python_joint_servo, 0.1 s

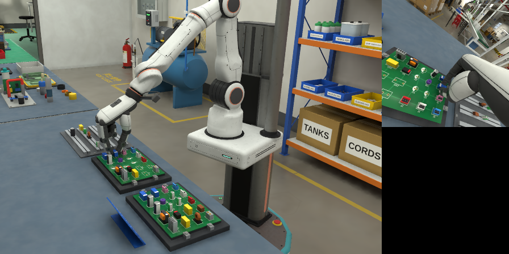R joints 14 -1 132 -29 13 29, 561 -124 50, 4 0 -100, 92 -39 4, 0, tips 21 50 176, 23 77 178, 9 64 89, -14 61 79, -31 59 72. Torso joints 361. Base. Camera 1356 882 605, -72 -60 -35, -64 76 3
arm.servo_j([0.251, -0.009, 2.297, -0.498, 0.221, 0.506])
arm.gripper.move(0.000)
arm.move_thumb(0.021, 0.050, 0.176)
arm.move_index(0.023, 0.077, 0.178)
arm.move_middle(0.009, 0.064, 0.089)
arm.move_ring(-0.014, 0.061, 0.079)
arm.move_little(-0.031, 0.059, 0.072)
torso.move(0.361)
base.move(0.000, 0.000, 0.000)

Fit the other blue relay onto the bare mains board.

arm.servo_j([0.256, 0.008, 2.310, -0.528, 0.198, 0.543])
arm.move_thumb(0.027, 0.089, 0.159)
arm.move_index(0.031, 0.037, 0.158)
arm.move_middle(0.009, 0.064, 0.090)
arm.move_ring(-0.015, 0.061, 0.079)
